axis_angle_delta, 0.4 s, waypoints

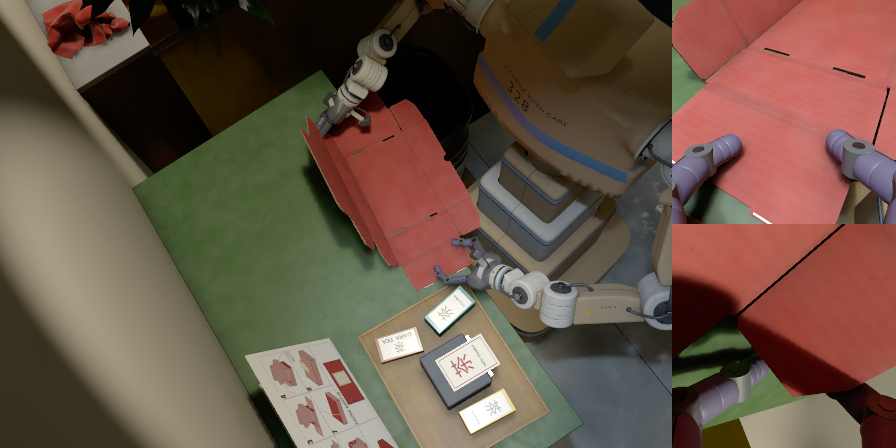R 398 -441 886, 72 -21 -66, 64 58 50, 20, tips 0 -19 146, 0 18 146. L 378 14 875, 19 -84 -51, -98 -22 0, 58, tips 0 37 146, 0 -37 146. Base. Camera 737 372 2549, -13 -34 -93, -73 66 -14

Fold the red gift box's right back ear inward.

right position: 0.0 2.5 -0.4; rotation: 0.91 -0.22 -0.35 7.1; thumb: 0.0 0.0 0.0; index: 0.0 0.0 0.0
left position: 0.0 0.1 -1.2; rotation: 0.97 0.11 0.22 1.5; gripper: 6.0; thumb: 0.0 -0.2 0.0; index: 0.0 -0.4 0.2
